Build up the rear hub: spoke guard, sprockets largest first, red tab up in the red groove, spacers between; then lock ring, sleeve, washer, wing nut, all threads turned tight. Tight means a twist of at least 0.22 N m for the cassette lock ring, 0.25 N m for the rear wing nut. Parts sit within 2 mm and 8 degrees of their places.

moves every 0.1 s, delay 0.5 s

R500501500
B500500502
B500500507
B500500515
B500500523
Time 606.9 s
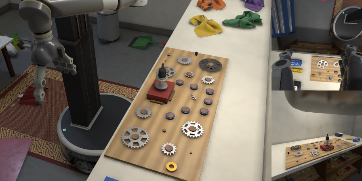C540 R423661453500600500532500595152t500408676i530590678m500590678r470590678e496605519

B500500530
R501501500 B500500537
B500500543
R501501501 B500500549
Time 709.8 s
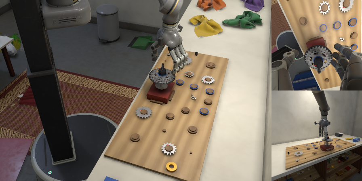C540 R534694532500600500577500436106t500430677i530559678m500559678r470558678e494585615

R515511528500491500500t500511500e492510511
R515511528500491500500t500501500i500499500r500499500e493507509
R515512529500492500500t500502500i500497500m500496500r500497500e494505507
R515512528500492499500t500503500i500499500m500499500r500499500e494506507
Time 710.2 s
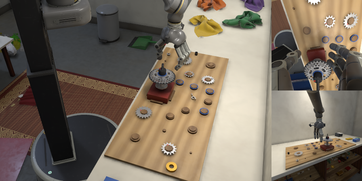C540 R540698545500600500584499446082t500440676i530545678m500546678r470546678e490588620

R515511527500491499500t500505500e494507507
R515511528501491500500t500505500i500501500e495507506
R515511528501492500500t500501500i500499500m500499500r500499500e496508505
R515512527500492500500t500504499i500498499m500498499r500497499
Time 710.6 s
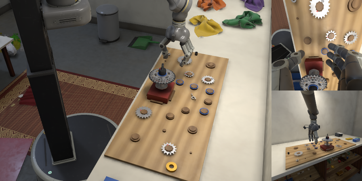C540 R547703557500600499591500458072t500449676i530543678m500544678r470544678e487591624

R515512528500492499500t500502500i500501500m500501500r500500499
R515512528500492499500i500501500m500501500r500501500
R514513526500491499500
R513513523501491500500
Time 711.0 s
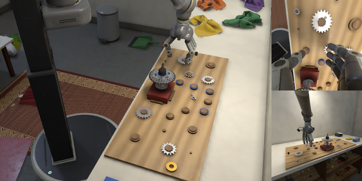C540 R554707570500600500596500470067t500453676i530543678m500543678r470543678e486595627

R510513519501493500500
R508513514500494499500e500510501
R505512509e499511501
R502511505e500507500
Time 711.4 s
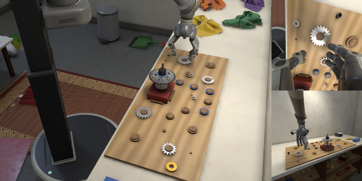C540 R561712582500600499599500483065t500455676i530542678m500543678r470542678e485600628

R501508502e500505500
R500503500
hold
hold
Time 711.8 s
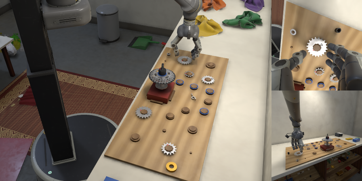C540 R565718589500600500600500493065t500455676i530543678m500543678r470543678e485604627

R500507500
R501512500500499501500
R500511500
R500508501
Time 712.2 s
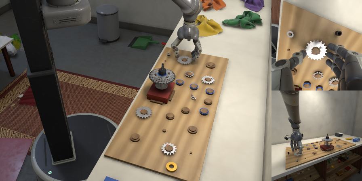C540 R565720590501600500600499493065t500455676i530543678m500543678r470543678e485606627

hold
hold
R500503500t500504500i500496500m500496500r500496500
Rt500512500i500488500m500488500r500488500
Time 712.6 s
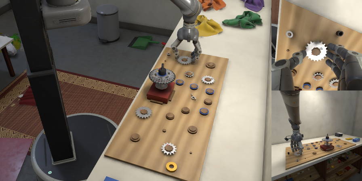C540 R565723590500600500600500494065t500455676i530543678m500543678r470543678e486608626

hold
Rt500512500i500488500m500488500r500488500
Rt500500499i500488500m500499500r500488500
Rt500504499i500499500m500497499r500500499
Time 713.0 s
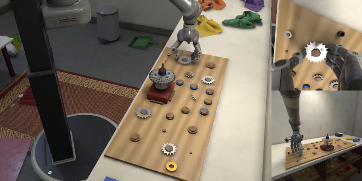C540 R565724590500600500600500494065t500455676i530542678m500543678r470543678e486608626

Rt500509498i500498499m500495499r500499499
Rt500514497i500497498m500494499r500498498
Rt500514497i500496498m500493499
Rm500492499
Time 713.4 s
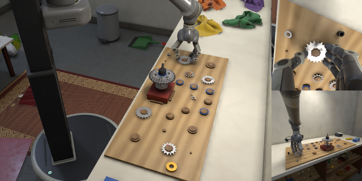C540 R565723590500600500600500494055t500460677i530531679m500538679r470531679e486608626

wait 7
R500501501
R500500501
R500496500
R499491499500501500500
R496485492500506500500
R492479484500510500500e497486504
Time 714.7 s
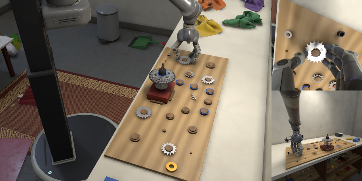C540 R565724590500600500600500494055t500461676i530532678m500539678r470532678e486608626

R487474475500512500500
R483473468500512500500
R480473464500512501500
R480474462500513501500e502480496
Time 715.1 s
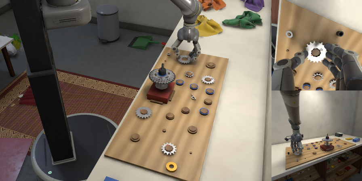C540 R565721590500600500600500492055t500461676i530532678m500539678r470532678e486605627

R480474461500513501500e502481495
R479475462500512501500e504479492
R480474461500512501500e505480491
R480474461499512501500
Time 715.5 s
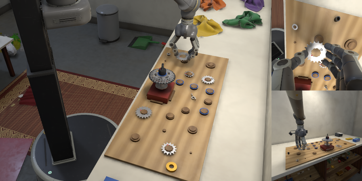C540 R558709577501600500597499474055t500461676i530532678m500539678r470532678e485595627

R480475462499512501500
R480475462500512501500
R479475461500513500500
R479475461500513500500e507485486
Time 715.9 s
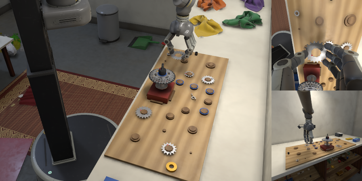C540 R549697561501600501590500456055t500461676i530532678m500539678r470532678e486586624

R480478463500512501500
R481483464500512501500
R484493468500512501500
R486503474499512501500
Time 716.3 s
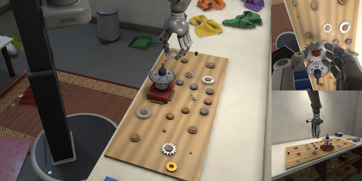C540 R540685543501600500580500440055t500461676i530532678m500539678r470532678e489578618

R491515483499512501500
R494525490499511500500e510522496
R497527495500507500500e508523499
R499522499
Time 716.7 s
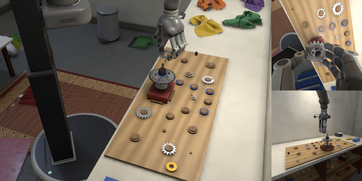C540 R531676527501600501567500426055t500461676i530532678m500539678r470532678e494573610

R500512501
R500504501
hold
hold
